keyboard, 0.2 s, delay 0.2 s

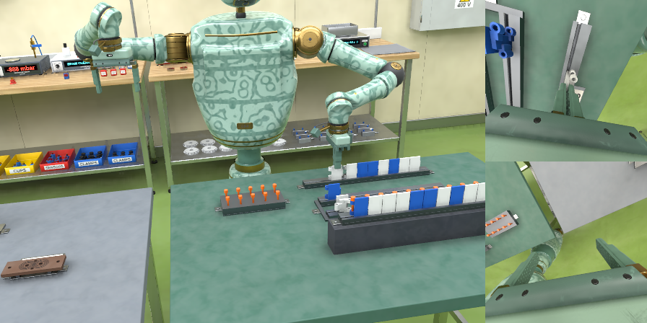R -405 351 1391, 0 100 0, -100 0 6, 110. L 285 665 1427, 0 100 0, -13 0 99, 3. Camera 1590, -2 41 91, 100 6 0

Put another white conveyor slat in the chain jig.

L> d5 w1 x3
